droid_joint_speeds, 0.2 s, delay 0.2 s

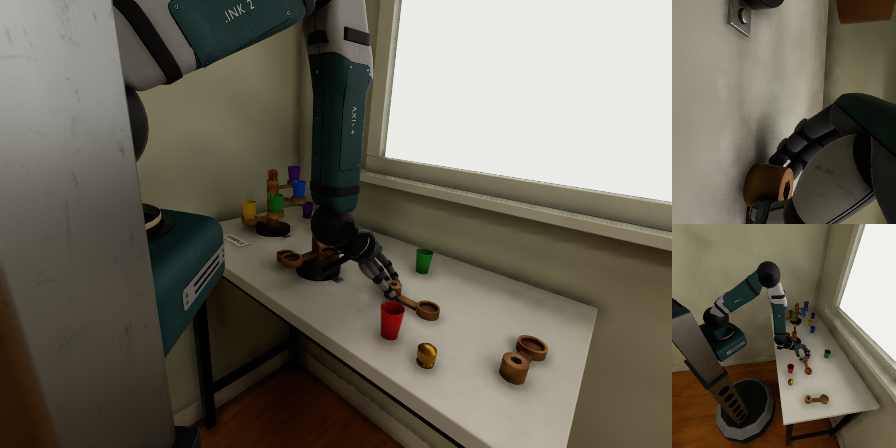R joints 49 49 131 -52 -54, 366 -376 22, -9 -64 -77, 99 -14 0, 30, tips 15 21 124, 21 66 125, 4 65 125. Torso joints 667. Base. Camera -238 -230 367, 94 -3 -33, -1 -100 6

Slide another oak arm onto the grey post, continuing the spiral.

[-0.05, -0.27, 0.14, 0.13, 0.01, 0.86, 0.000, 0.000, 0.000, 0.001, -0.008, 0.000, 0.000, -0.005, 0.000, 0.000, 0.000, 0.000, 0.00]
